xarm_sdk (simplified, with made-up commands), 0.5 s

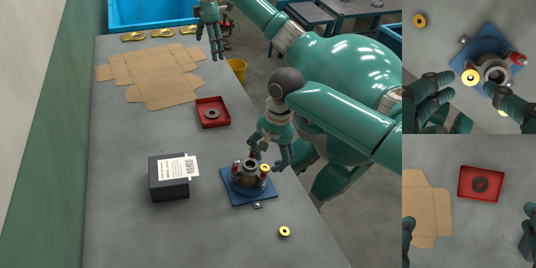R 400 -258 271, 0 0 -100, 0 100 0, 126, tips 0 -75 146, 12 74 147, -12 74 147. L 426 159 147, 1 0 -100, 50 -86 0, 33, tips 0 26 145, 12 -25 146, -12 -25 147. Base. Camera 778 530 715, -29 -66 -70, -91 42 -1
right.set_servo_cartesian([400.0, -258.3, 271.4, 180.0, 0.0, 179.9])
right.set_gripper_position(850)
right.move_thumb(0.0, -74.9, 145.6)
right.move_index(11.5, 73.7, 146.7)
right.move_middle(-11.5, 73.6, 146.7)
left.set_servo_cartesian([426.1, 159.4, 147.3, 179.9, -0.4, 30.2])
left.set_gripper_position(225)
left.move_thumb(0.0, 25.7, 145.1)
left.move_index(11.5, -24.9, 146.4)
left.move_middle(-11.5, -24.6, 147.0)
base.move(0.0, 0.0, 0.0)

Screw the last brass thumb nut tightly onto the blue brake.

right.set_servo_cartesian([400.0, -258.7, 271.7, 180.0, 0.0, 179.9])
left.set_servo_cartesian([441.4, 266.5, 125.2, 179.8, -0.6, 53.5])
left.set_gripper_position(231)
left.move_thumb(0.0, 26.3, 145.2)
left.move_index(11.5, -25.5, 146.4)
left.move_middle(-11.5, -24.8, 147.3)
